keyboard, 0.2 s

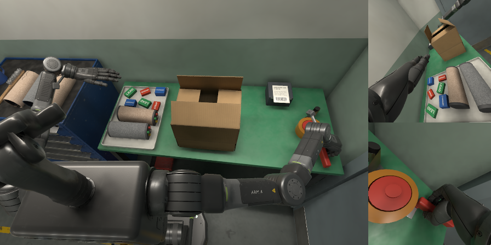R 527 917 393, -1 100 0, 100 1 1, 16, tips 16 29 124, 20 60 125, 4 59 125, -12 59 122, -28 58 109. L -478 696 665, 27 96 2, -96 27 -9, 29, tips 56 -104 74, 27 -144 97, 5 -153 102, -18 -145 97, -40 -123 85. Base. Camera 945, -10 84 53, 99 12 0

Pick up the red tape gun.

R> r2 x15 L> x1
